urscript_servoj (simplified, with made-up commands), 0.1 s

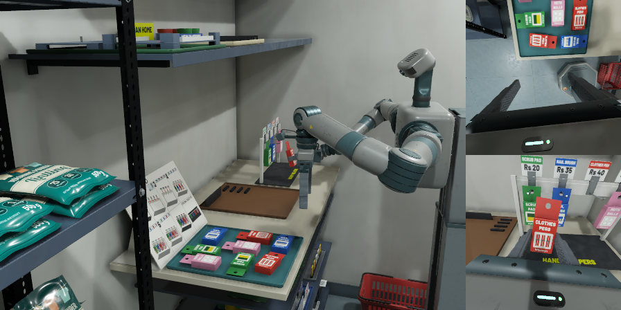R joints 64 86 -100 127 -24 -49 -65, 593 -490 132, 95 -9 -30, -12 -99 -8, 57. L joints 104 79 -84 120 102 -105 42, 443 459 268, 0 0 -100, 0 -100 0, 128. Torso joints 747. Base. Camera 333 1854 788, 23 -94 -26, -97 -24 -2
right: servoj([1.1222, 1.5036, -1.7375, 2.2233, -0.4115, -0.8577, -1.1387])
right: rq_move(142)
left: servoj([1.8100, 1.3767, -1.4730, 2.0862, 1.7808, -1.8342, 0.7416])
left: rq_move(0)
set_torso([0.747])
set_base([0.000, 0.000, 0.0000])

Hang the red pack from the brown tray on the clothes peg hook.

right: servoj([1.0224, 1.5426, -1.7549, 2.0001, -0.9538, -0.8359, -0.7105])
right: rq_move(146)
left: servoj([1.8098, 1.3759, -1.4733, 2.0860, 1.7801, -1.8348, 0.7421])
set_base([0.000, 0.000, -0.0002])
